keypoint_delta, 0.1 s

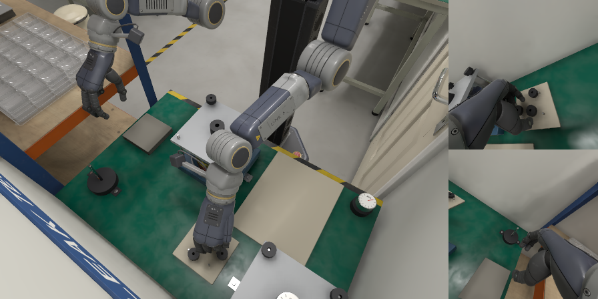R -295 517 473, 7 100 -5, -57 0 -82, 52, tips 15 13 125, 24 80 126, 6 80 125, -10 40 66, -22 39 60. L -46 639 172, 0 100 0, 30 0 95, 23, tips 15 -20 124, 15 -73 125, 6 -43 74, -10 -40 66, -21 -39 60. Base. Camera 691, -1 84 54, 100 2 0

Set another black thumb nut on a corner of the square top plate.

R500500500502500503497500496i500501500m500501500r500500499l500500500 L500504500498500497501500505t500501500i500500500m500500500r500500500l500500500 B500500500
